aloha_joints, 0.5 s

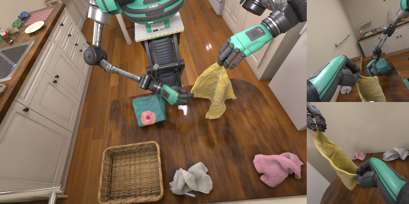R joints 35 33 -66 96 70 -12 41, 433 99 960, -16 88 -44, 97 23 9, 0, tips 13 50 120, 20 58 126, 3 55 124, -13 50 122, -27 52 109. L joints 46 51 -23 91 111 -88 -39, 455 210 1159, -16 -36 -92, -32 90 -29, 0, tips 12 -51 120, 21 -54 125, 4 -57 127, -13 -49 122, -28 -50 110. Torso joints 371. Base. Camera 853 16 1556, -56 -13 -82, 7 98 -20
[0.796, 0.893, -0.408, 1.591, 1.944, -1.535, -0.682, 0.00, 0.012, -0.051, 0.120, 0.021, -0.054, 0.125, 0.004, -0.057, 0.127, -0.013, -0.049, 0.122, -0.028, -0.050, 0.110, 0.602, 0.579, -1.158, 1.683, 1.228, -0.208, 0.720, 0.00, 0.013, 0.050, 0.120, 0.020, 0.058, 0.126, 0.003, 0.055, 0.124, -0.013, 0.050, 0.122, -0.027, 0.052, 0.109, 0.371, 0.000, 0.000, 0.000]

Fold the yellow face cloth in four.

[0.642, 1.015, -0.324, 1.702, 1.970, -1.386, -0.499, 0.00, 0.019, -0.073, 0.107, 0.019, -0.035, 0.116, 0.004, -0.044, 0.120, -0.013, -0.049, 0.122, -0.028, -0.051, 0.110, 0.575, 0.631, -1.026, 1.863, 0.913, -0.508, 0.896, 0.00, 0.019, 0.074, 0.106, 0.019, 0.036, 0.116, 0.004, 0.047, 0.120, -0.013, 0.050, 0.122, -0.027, 0.052, 0.109, 0.371, 0.000, 0.000, 0.000]
